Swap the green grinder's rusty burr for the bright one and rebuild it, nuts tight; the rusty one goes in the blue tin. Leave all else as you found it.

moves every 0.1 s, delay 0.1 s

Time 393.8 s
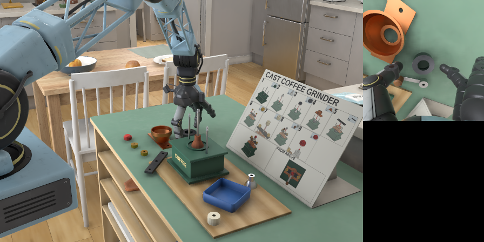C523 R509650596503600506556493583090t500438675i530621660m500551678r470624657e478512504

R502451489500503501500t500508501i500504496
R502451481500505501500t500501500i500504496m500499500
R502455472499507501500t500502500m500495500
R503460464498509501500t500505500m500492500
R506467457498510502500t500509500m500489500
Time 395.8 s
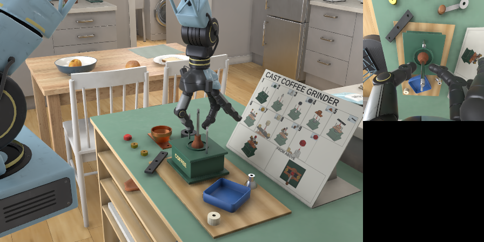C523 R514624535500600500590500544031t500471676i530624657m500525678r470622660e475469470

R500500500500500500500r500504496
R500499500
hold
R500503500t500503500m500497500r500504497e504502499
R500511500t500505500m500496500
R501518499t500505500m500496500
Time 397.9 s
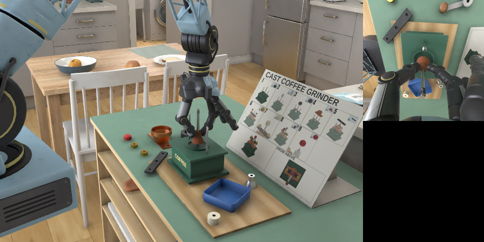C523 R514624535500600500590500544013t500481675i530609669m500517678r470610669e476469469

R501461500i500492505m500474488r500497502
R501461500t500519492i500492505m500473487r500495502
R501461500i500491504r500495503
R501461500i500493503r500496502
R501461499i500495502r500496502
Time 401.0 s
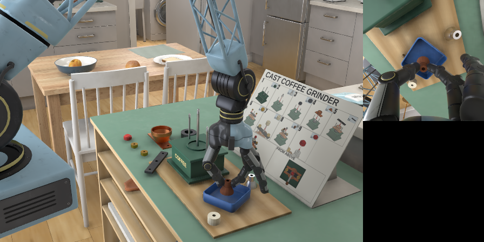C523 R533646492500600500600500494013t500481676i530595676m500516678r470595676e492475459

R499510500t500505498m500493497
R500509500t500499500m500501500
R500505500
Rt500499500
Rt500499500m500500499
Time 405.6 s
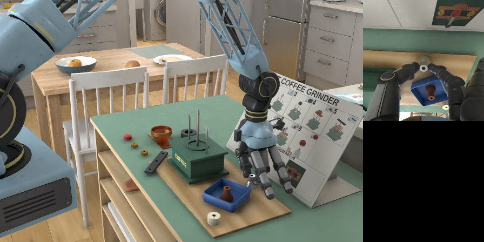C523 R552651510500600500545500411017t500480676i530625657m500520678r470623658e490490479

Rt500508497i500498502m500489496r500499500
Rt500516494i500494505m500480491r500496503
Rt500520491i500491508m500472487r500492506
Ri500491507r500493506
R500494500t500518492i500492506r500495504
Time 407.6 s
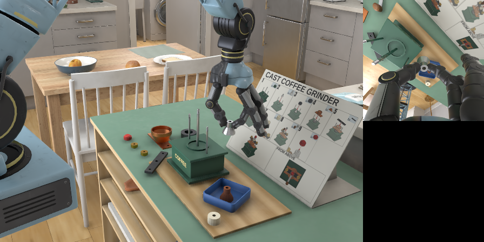C523 R534612522501600500594499466012t500482675i530596676m500517677r470599675e472464466

R484480511500480501500
R484480511500481501500
R483479511500481500500
R483480511500481500500
R483480511500480500500
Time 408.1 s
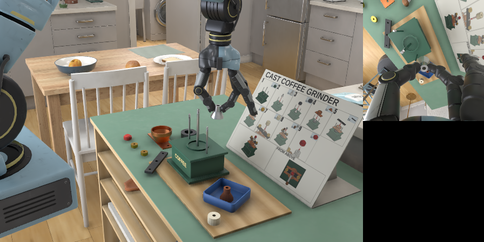C523 R525602528501600500600499500012t500482675i530596676m500517677r470599675e467459461

R484480511500481501500
R483480511500481501500
R484480511500481501500
R484487511500481500500
R486499510500483500500
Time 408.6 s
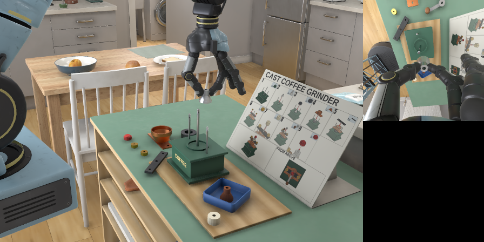C523 R517593533500600500594500534012t500482675i530596676m500517677r470599675e463455458

R489511507499487500500
R494517504
R498516501500498501500
hold
R500501499
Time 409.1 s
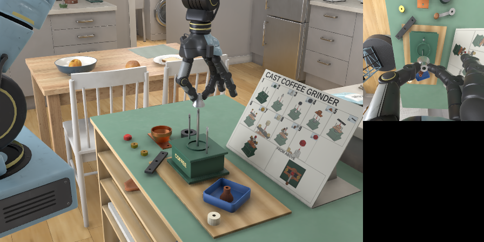C523 R514599535499600499589501545012t500482675i530596676m500517677r470599675e465458461

hold
hold
R500500500500500499500
R499501499501500497500
R497502498502500496500
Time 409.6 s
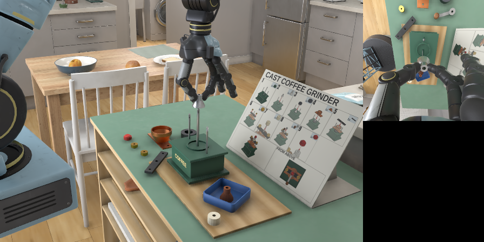C523 R514599535501600500590499545012t500482675i530596676m500517677r470599675e464457461

R497504498
R499505499
R500506500
R500506500
R499505499
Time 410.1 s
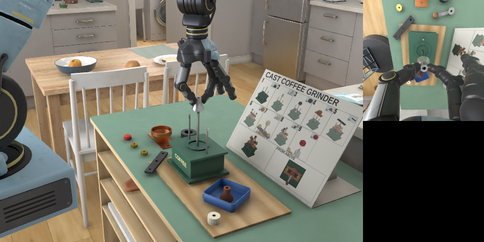C523 R514602535503600501590496544012t500482675i530596676m500517677r470599675e464457461

R500505499
R500505500
R500505500
R500506500
R500506499
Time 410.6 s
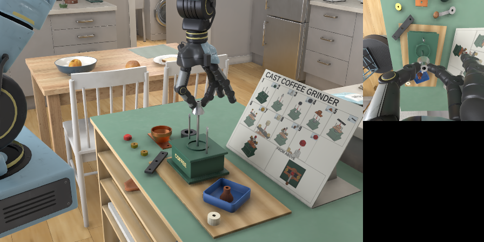C523 R514605535503600501590496544012t500482675i530596676m500517677r470599675e465458462

hold
hold
hold
R499509500
R499519500
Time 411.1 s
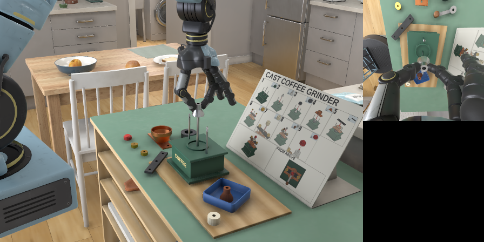C523 R514607535503600501590496544012t500482675i530596676m500517677r470599675e465459463

R500527500
R500528500
R500529499
R500529500500500499500
R499529499
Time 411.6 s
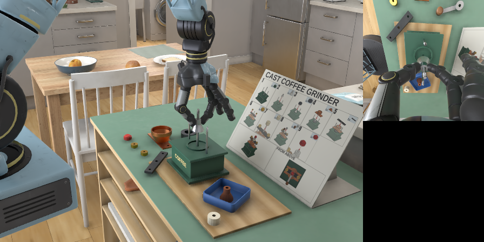C523 R514621535503600501590496544012t500482675i530596676m500517677r470599675e470466470

R499528500t500513495i500499500m500478490
R500523500t500504498m500492497
R500517500t500499500i500501500m500500501
R500508500i500501500m500501500
hold
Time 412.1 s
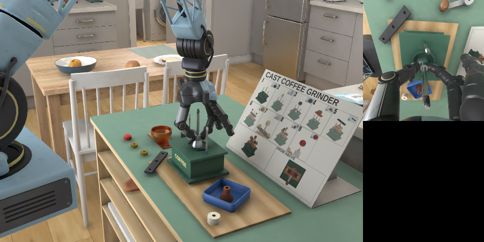C523 R514632535504600501589496544015t500481675i530596676m500519678r470599675e473471475

Rt500499500m500500499
Rt500497500m500502500
Rt500491500i500509495m500507500r500508495
Rt500487500i500516491m500511500r500514491
Rt500487500i500521487m500511500r500519487
Rt500492500i500519487m500507500r500515489
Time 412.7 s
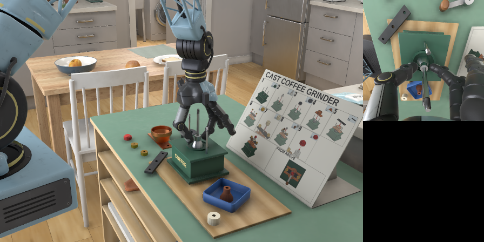C523 R514632535504600501590496544036t500470676i530610669m500529678r470611668e473471475

Rr500512491
R500494499t500498500i500508493m500502500r500508494
R500484500t500495500m500505500
R500470500t500493500i500503497m500506500e494485484
R500458501i500505496r500501499
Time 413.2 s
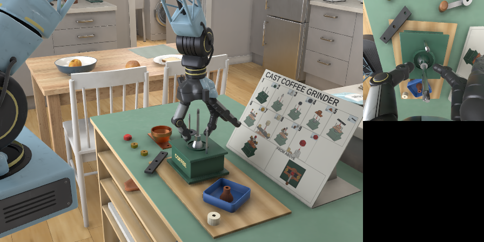C523 R514626535504600501589496544049t500463676i530620661m500535678r470623659e471468472

R499453507500498501500r500502498
R498453520499495501500i500504496
R498466534499492501500t500497500i500501499m500503500
R496486547499489501500t500494500m500506500r500503497
R496503553499487501500t500493500m500507500
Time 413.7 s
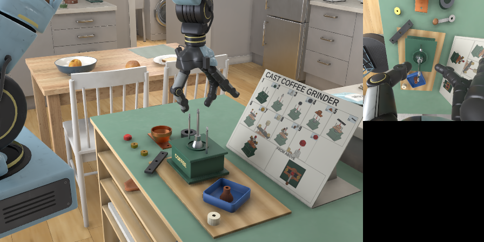C523 R512607546503600501585497553059t500458676i530625657m500540678r470623659e467464469

R496513556499487501500
R495516555499487501500
R495516554500487501500
R496516554500487501500m500501500
R496517554501487500500
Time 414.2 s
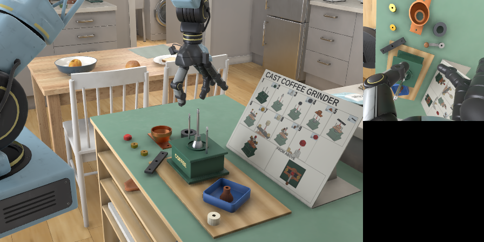C523 R510614574501600499570500571069t500453675i530625657m500545678r470622659e473482486

R496523551501488500500
R496530547501489500500
R497539537501491500500
R497547526501494500500
R498551514501496500500
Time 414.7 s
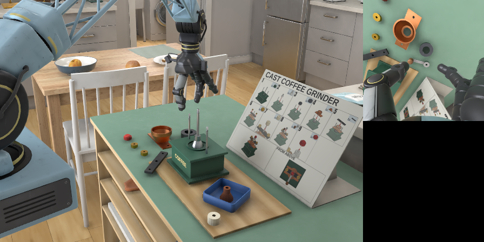C523 R509630595500600499557501582069t500453675i530625657m500545678r470622659e475504502

R499550506
R500542501
R501530499
R501517499
R500508499
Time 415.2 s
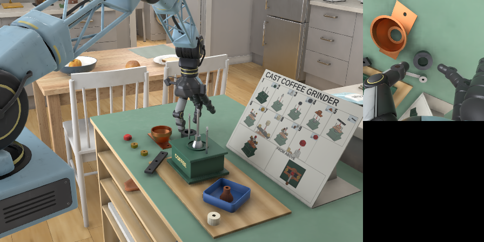C523 R509649597500600499555501583069t500453675i530625657m500545678r470622659e477516507

hold
hold
hold
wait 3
R501499499
hold
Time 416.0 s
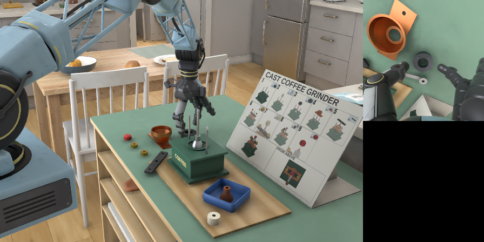C523 R509650597500600500555500583069t500453675i530625657m500545678r470622659e477516507

hold
hold
R500508500
R500515500t500502500m500498500r500502498
R500519499t500505500m500495500e505513503
R500516499
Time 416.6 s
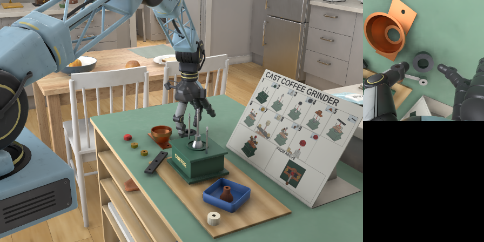C523 R509653597500600500555500583068t500453676i530625657m500545678r470622659e477519508

R500509499t500505500m500495500
Rt500505500m500495500
Rt500505500m500495500
Rt500505500m500495500
Rt500499500m500495500
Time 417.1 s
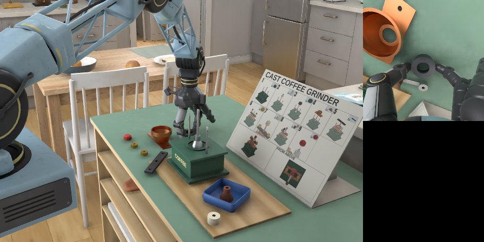C523 R509657597500600500555500583055t500460676i530625657m500537678r470621660e478521508

Rt500503500m500494499
Rt500513497i500495504m500481495r500500499
Rt500523494i500493506m500468489r500496503
Rt500525493i500493506m500464487r500493505
R500494500t500525493i500492506m500463487r500494505
R500483500t500525493i500492506r500496503
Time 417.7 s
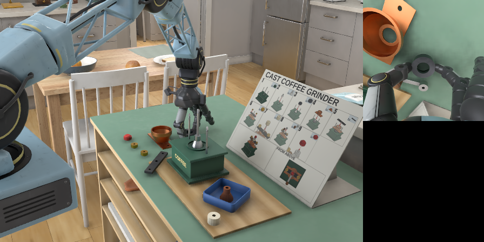C523 R509656597500600500555500583050t500462675i530617663m500535678r470611668e478521508

R500469498500501500500i500492506r500498501
R501456494i500492505r500498501
R502450488500503500500i500492505r500498501
R502449480500505500500i500492505r500496503
R503453471500507500500i500492505r500495503
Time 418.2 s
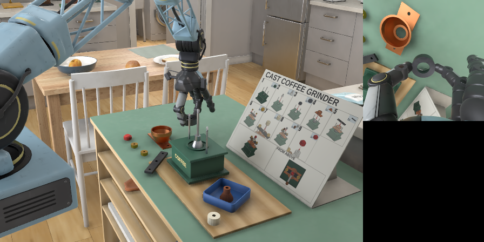C523 R509636592500600500559499581049t500462675i530605671m500535678r470608670e476504501

R504457463499509501500
R504462457499511501500i500496502r500500499
R504465454499511501500r500499500
R504466453499511500500r500497501
R505466453499511500500i500498500r500494503
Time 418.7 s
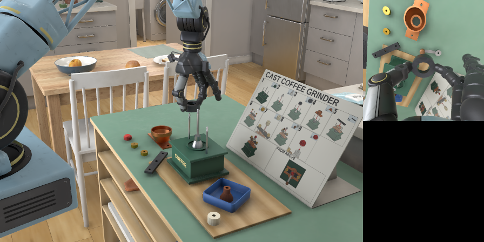C523 R511617571500600501572499570049t500462675i530599675m500535678r470603672e473481485

R505466453499511501500
R505466454499511501500i500497501r500495502
R505467454499512501500
R505467454499512500500i500498501r500496502
R504474455499511500500
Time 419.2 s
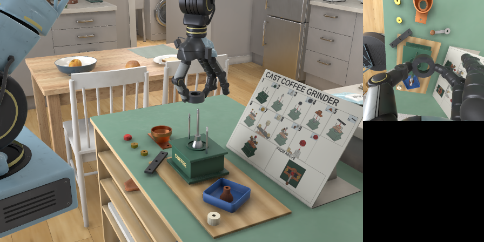C523 R513601548500600501584499554049t500462675i530596676m500535678r470596676e467463468

R504486458499509500500e494481473
R503502469499507501500
R503512483499504501500
R500513495
R500507500
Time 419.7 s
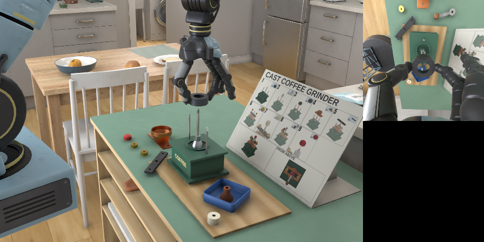C523 R514601535500600500590500545049t500462675i530595676m500535678r470594677e467458461

hold
R500499499
hold
hold
hold
R500510500
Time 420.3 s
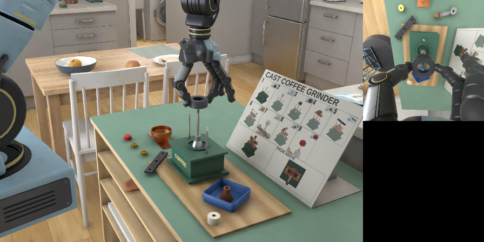C523 R514602535500600500589500545049t500462675i530595676m500535678r470594677e467459461

R500520500
R500529499501500500500
R500530499
R499532498
R500531500501500500500
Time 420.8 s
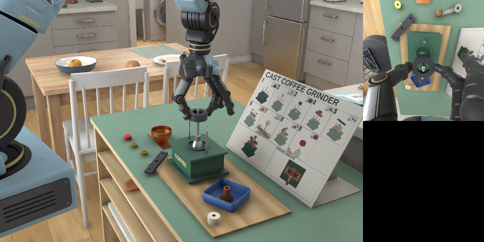C523 R514615535500600501589500545049t500462675i530595676m500535678r470594677e471464466

R500532499
R500530499
R499526499
R499519500501500500500
R500509499
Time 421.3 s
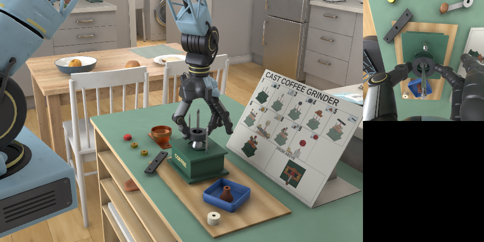C523 R514630535499600501589500545049t500462675i530595676m500535678r470594677e476471472

hold
hold
hold
R500501500
R501502500
R501504500
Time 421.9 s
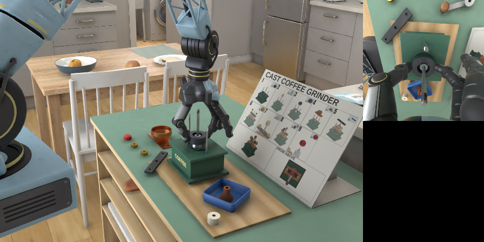C523 R514631535499600502589500545049t500462675i530595676m500535678r470594677e477472473

R501504500
R500504500
R500504500
R500504499
R500505499
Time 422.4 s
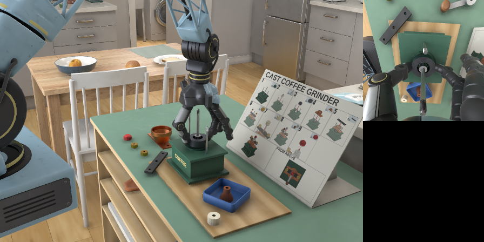C523 R514634535499600502589500545049t500462675i530595676m500535678r470594677e478474474

R500504500
hold
R500499500
hold
hold
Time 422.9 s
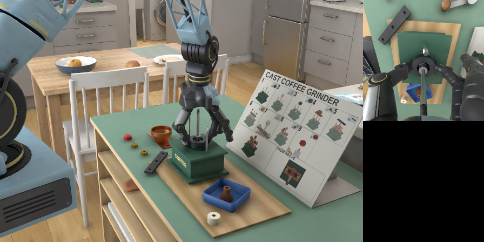C523 R514634535500600502590500545049t500462675i530595676m500535678r470594677e478474474

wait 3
R500500500
R500501500499500500500
R500502500
hold
hold
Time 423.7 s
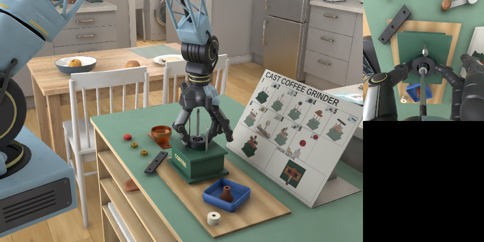C523 R514634535500600501589499545049t500462675i530595676m500535678r470594677e477474475

R500499500
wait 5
R500500499
hold
hold
R500502500499500500500
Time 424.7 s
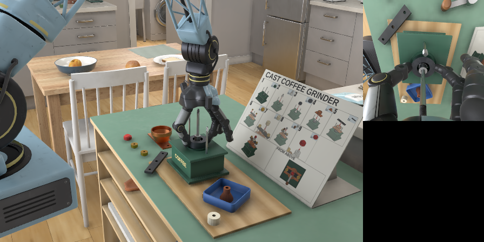C523 R514634535500600501589500545049t500462675i530595676m500535678r470594677e477474474

hold
hold
R500499500
hold
hold
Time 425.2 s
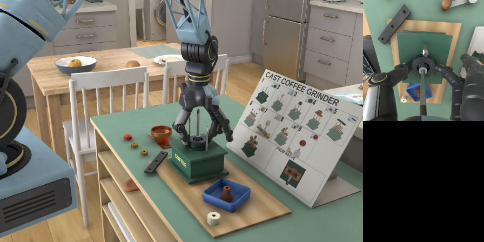C523 R514634535500600500589500545049t500462675i530595676m500535678r470594677e477474475

hold
R500501500t500522494m500467489
R500503500t500510498m500484497
Rt500499500m500500501
Rm500501500
hold
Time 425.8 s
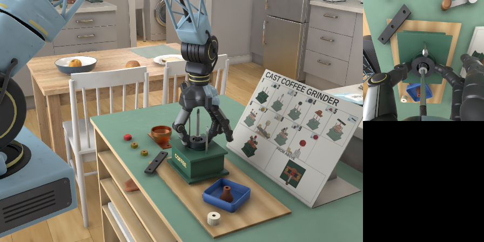C523 R514634535500600501589499545052t500459676i530595676m500535678r470594677e477474475

Rt500501499m500502500
Rt500500499m500503501
Rt500496500i500505497m500509501r500506497
R500501500t500491500i500516491m500512500r500517491
Rt500486500i500520488m500517500r500519489
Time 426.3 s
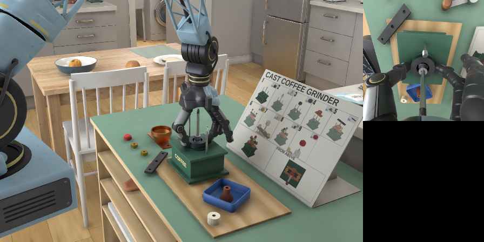C523 R514635535500600500589500545063t500456675i530600673m500542678r470600674e477475475

Rt500489500i500519488m500511500r500518489
Rt500494500i500513491m500505500r500513490
R500498500t500499500i500509493m500499500r500511491
R499490501t500497500i500507495m500502500r500505495
R497481505t500496500i500505496m500503500r500509492
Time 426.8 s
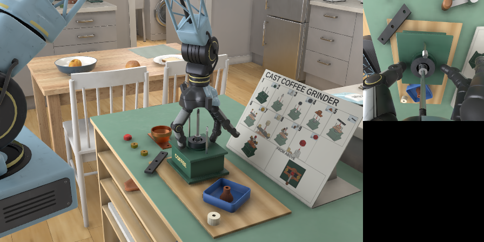C523 R514634535500600500589500545082t500447675i530622659m500552678r470618663e477474475

R490480517
R483486531r500505496
R477499541i500502498r500503497
R475508545i500504496r500501499
R475514546
